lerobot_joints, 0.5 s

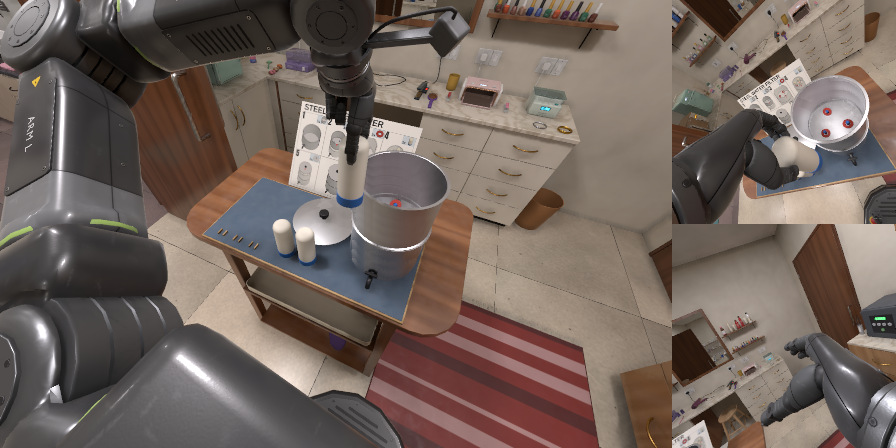R joints 12 50 71 139 -98 91 -105, 281 -369 1372, 75 60 -30, 67 -67 32, 96, tips 15 -12 123, 21 106 124, 4 106 125, -13 107 122, -28 104 102. L joints 121 50 -89 120 86 -100 84, 398 227 1241, -6 -2 -100, -95 -29 7, 42, tips 15 -18 124, 24 -75 125, 6 -75 125, -11 -43 56, -22 -42 51. Torso joints 380. Base. Head 30 48. Camera 59 72 1472, 58 32 -75, 50 -87 2
{"right_j1.pos": 12.4, "right_j2.pos": 49.6, "right_j3.pos": 70.5, "right_j4.pos": 138.9, "right_j5.pos": -98.3, "right_j6.pos": 91.2, "right_j7.pos": -104.5, "right_grip.pos": 100, "right_thumb_x.pos": 15.0, "right_thumb_y.pos": -12.1, "right_thumb_z.pos": 123.1, "right_index_x.pos": 21.1, "right_index_y.pos": 105.7, "right_index_z.pos": 124.2, "right_middle_x.pos": 4.0, "right_middle_y.pos": 106.4, "right_middle_z.pos": 125.3, "right_ring_x.pos": -12.5, "right_ring_y.pos": 106.7, "right_ring_z.pos": 121.6, "right_little_x.pos": -28.1, "right_little_y.pos": 104.4, "right_little_z.pos": 102.2, "left_j1.pos": 120.8, "left_j2.pos": 49.7, "left_j3.pos": -88.9, "left_j4.pos": 120.0, "left_j5.pos": 85.7, "left_j6.pos": -100.2, "left_j7.pos": 83.5, "left_grip.pos": 44, "left_thumb_x.pos": 15.3, "left_thumb_y.pos": -17.9, "left_thumb_z.pos": 124.1, "left_index_x.pos": 23.8, "left_index_y.pos": -74.5, "left_index_z.pos": 125.0, "left_middle_x.pos": 5.7, "left_middle_y.pos": -75.1, "left_middle_z.pos": 124.9, "left_ring_x.pos": -10.5, "left_ring_y.pos": -42.5, "left_ring_z.pos": 55.6, "left_little_x.pos": -22.2, "left_little_y.pos": -42.1, "left_little_z.pos": 50.6, "t1.pos": 380.2, "forward.pos": 0.0, "left.pos": 0.0, "turn_left.pos": 0.0, "pan.pos": 29.9, "tilt.pos": 48.1}

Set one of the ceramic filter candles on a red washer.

{"right_j1.pos": 12.5, "right_j2.pos": 49.8, "right_j3.pos": 70.5, "right_j4.pos": 138.9, "right_j5.pos": -98.3, "right_j6.pos": 91.1, "right_j7.pos": -104.4, "right_grip.pos": 100, "right_thumb_x.pos": 14.9, "right_thumb_y.pos": -12.0, "right_thumb_z.pos": 123.1, "right_index_x.pos": 21.1, "right_index_y.pos": 105.6, "right_index_z.pos": 124.2, "right_middle_x.pos": 3.9, "right_middle_y.pos": 106.3, "right_middle_z.pos": 125.3, "right_ring_x.pos": -12.6, "right_ring_y.pos": 106.7, "right_ring_z.pos": 121.6, "right_little_x.pos": -28.2, "right_little_y.pos": 104.3, "right_little_z.pos": 102.2, "left_j1.pos": 123.4, "left_j2.pos": 34.9, "left_j3.pos": -97.2, "left_j4.pos": 102.5, "left_j5.pos": 82.4, "left_j6.pos": -104.7, "left_j7.pos": 97.9, "left_grip.pos": 28, "left_thumb_x.pos": 16.3, "left_thumb_y.pos": -38.9, "left_thumb_z.pos": 119.8, "left_index_x.pos": 22.7, "left_index_y.pos": -64.1, "left_index_z.pos": 123.2, "left_middle_x.pos": 6.3, "left_middle_y.pos": -63.7, "left_middle_z.pos": 121.9, "left_ring_x.pos": -10.8, "left_ring_y.pos": -42.8, "left_ring_z.pos": 55.4, "left_little_x.pos": -21.7, "left_little_y.pos": -42.1, "left_little_z.pos": 50.5, "t1.pos": 380.1, "forward.pos": -0.2, "left.pos": -0.1, "turn_left.pos": 0.0, "pan.pos": 29.9, "tilt.pos": 48.1}
